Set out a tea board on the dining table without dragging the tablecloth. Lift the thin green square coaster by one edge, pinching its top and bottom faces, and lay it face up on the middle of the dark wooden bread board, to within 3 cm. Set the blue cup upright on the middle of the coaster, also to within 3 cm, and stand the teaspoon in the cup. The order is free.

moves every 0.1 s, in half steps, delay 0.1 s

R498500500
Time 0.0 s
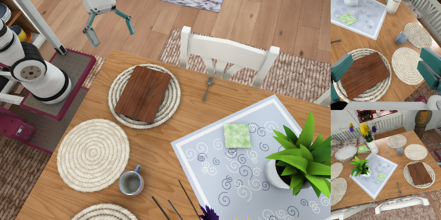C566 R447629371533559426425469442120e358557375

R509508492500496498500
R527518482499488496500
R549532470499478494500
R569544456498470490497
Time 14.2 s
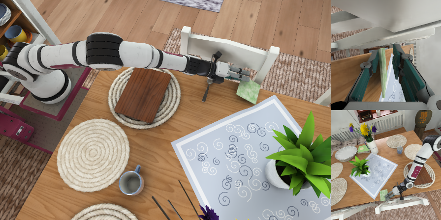C566 R564700376591540498539411478028e444620352

R498500498
R498500498500502500472
hold
hold
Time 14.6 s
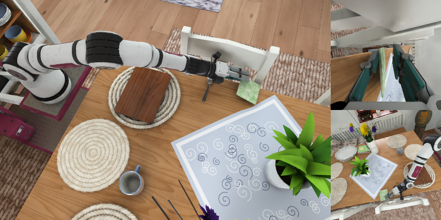C566 R563700375591541498539410479026e444620353

hold
hold
hold
R496488493
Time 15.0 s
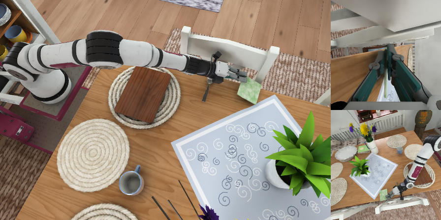C566 R563700375591541497539410479004e444620353

R490474482
R472464473e476462470
R453462469500502500500
R427468470498506498500
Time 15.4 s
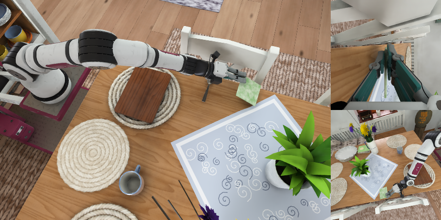C566 R559694371591540497539410479004e441615350

R403476477498508498500
R393480477498508498500
R393482475496508501500
R391482477496510501500e447438492
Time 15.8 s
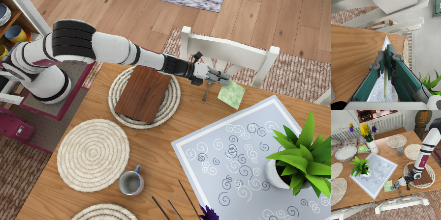C566 R539688365592539491537410478004e431602345

R391482477498512500500
R394482479498512500500
R396482482496512499500
R403488487496516499500
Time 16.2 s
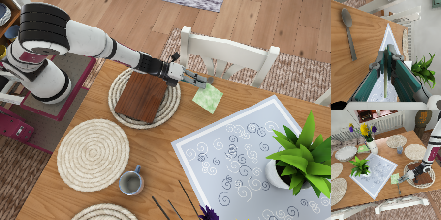C566 R515684361591539484535409477004e420589344

R411492492498520500500e472466522
R418492500498522500500
R425496505496526499500
R433500513498532498500
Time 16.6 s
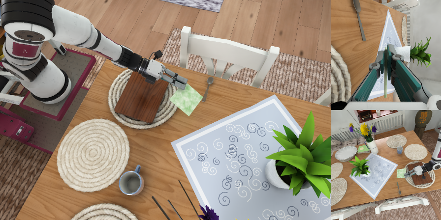C566 R496681360587538470531409474004e414582348

R439502521498534498500
R444504526498536500500
R447508529498540500500e529516551
R449508531498540498500
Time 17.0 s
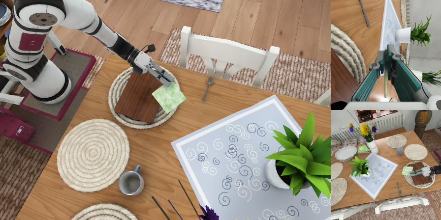C566 R484682364577537448523408468004e417581359

R451508528498540498500
R451510528498540498500
R457514527498540500500
R464518524498540500500
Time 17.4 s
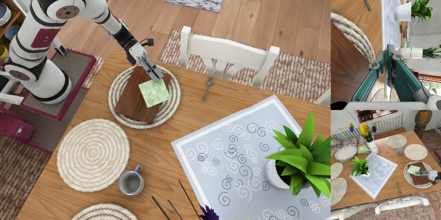C566 R473683370559536428512407464004e424586370

R469522519496540499500e539542531
R474526513496538499500e535544534
R480528510496536501500e522532547
R485522507498530500500e512522540
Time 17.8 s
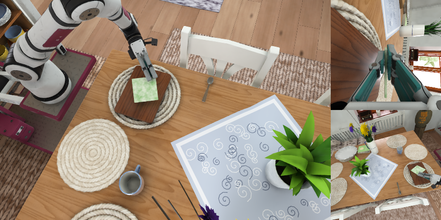C566 R467688374536534413502406465004e432596378

R491516504498522498500e506512529
R494508501500512500500e500504518
Re497498505
R498500500
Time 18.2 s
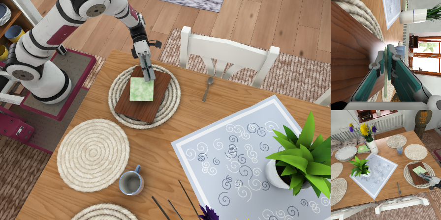C566 R466691375523532408497406466004e434600385

hold
hold
hold
hold
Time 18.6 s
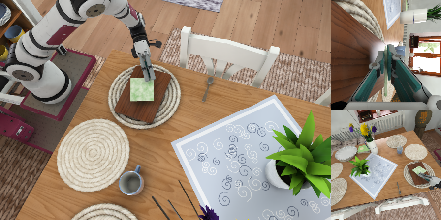C566 R466691375523533408497406466004e434599385

hold
hold
R496508501
R496518503
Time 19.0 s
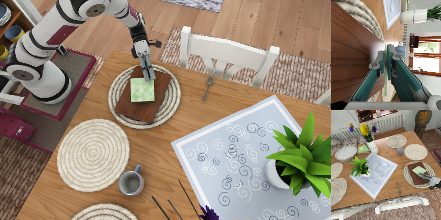C566 R466691375523533408497406466004e434599385

R497524507498500502500
R495526507501498504510
R495520503505498503500
R496508499508500500516
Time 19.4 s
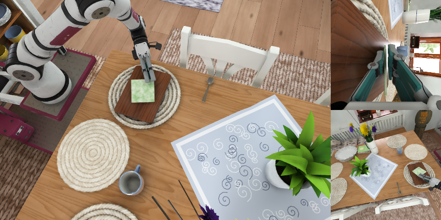C566 R465696377523533409499406465015e436603387

R497502496
R499502496504500501500
hold
R498500498502500500500
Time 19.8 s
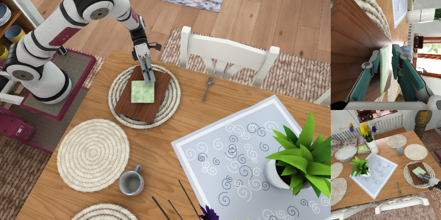C566 R465697376523537410499408462024e436602385

hold
hold
R498498502508500498503
R499498504518500498505
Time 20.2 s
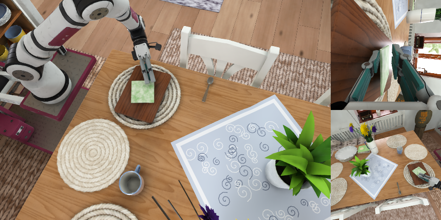C566 R465697376523538411499408460024e436602385

R498498509526500499500
R498496513535500499500
R497494515536502499500
R496490513534504497510e463454450
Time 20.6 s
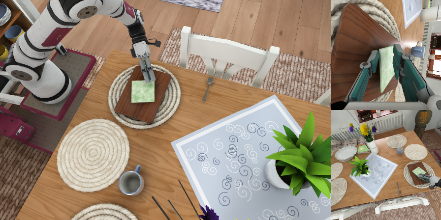C566 R465696378523557421498419441029e431594378

R498474500529512492500e458454453
R494456483522522487509e449450461
R494448469517528484500e444450464
R492450459515530483508
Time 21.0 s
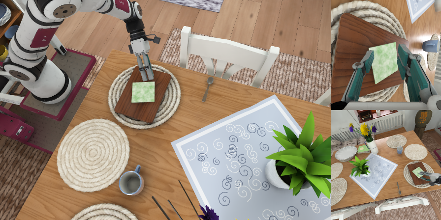C566 R465689377520570431485433428048e422585369

R490462441515530483500
R487476425513530483508
R484490409513530485500
R483500397515528485509
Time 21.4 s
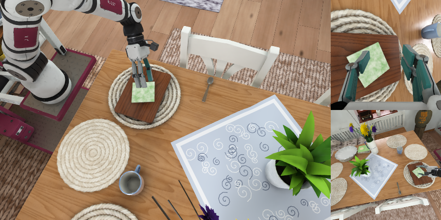C566 R463682363513575435460444427064e410576361

R482504391515528483500
R482502391513530483508
R483502393513530485500e454486462
R482504391513530485508e455488460
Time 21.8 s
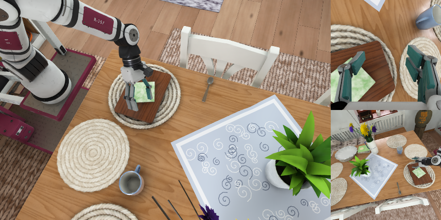C566 R459682339509581441438459434081e399570353

R483504393513528483500e458490466
R482504391513528483508
R483504393513528483500
R483502393513528483508
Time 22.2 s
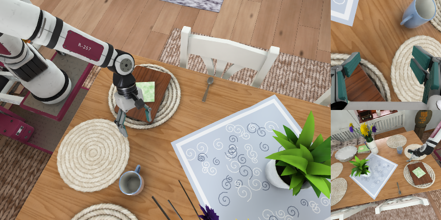C566 R455683315507586449420474446097e391569345

R483502393513528483500
R482502391513530483508
R483504393513528483500
R483504397513528485505
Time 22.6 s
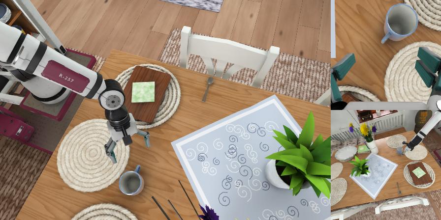C566 R452684291507590456408489463114e385570336

R487502415510524488500e478518451
R490502443506516491500e481512465
R494502471503508493500
R498500490
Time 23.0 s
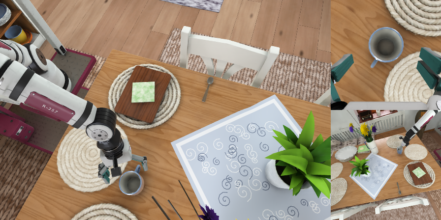C566 R449684275508592462402500478118e381574326

hold
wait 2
R498500502
R499500504
hold
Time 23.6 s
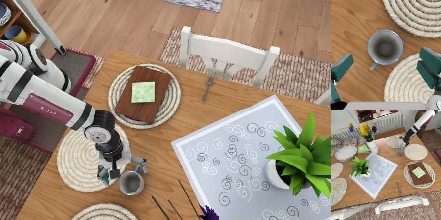C566 R449684274509592462402500478118e380574325

hold
R498502502
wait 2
R499514496
R502528489500500500496
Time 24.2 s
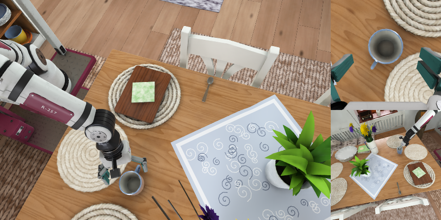C566 R449685275509592462402500478118e381574325

R505546483
R504556479500500500488
R504554481
R503546483500500498494
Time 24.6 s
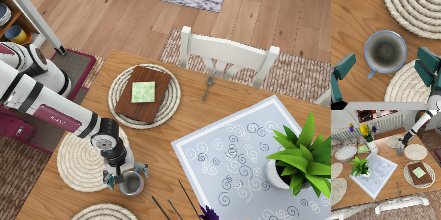C566 R450694271508592462402500478106e385579320

R500532488
R500520492
R499510496
hold
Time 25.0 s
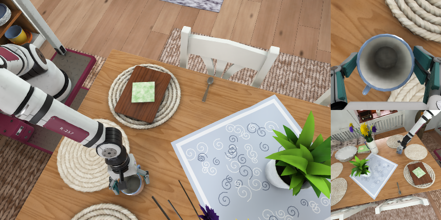C566 R451701268509592462402500478100e388583316

R498500502
R498500502500500500467
hold
hold
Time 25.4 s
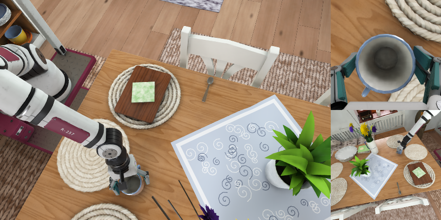C566 R451702268509592462402500478094e389584316

hold
hold
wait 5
R500500498
hold
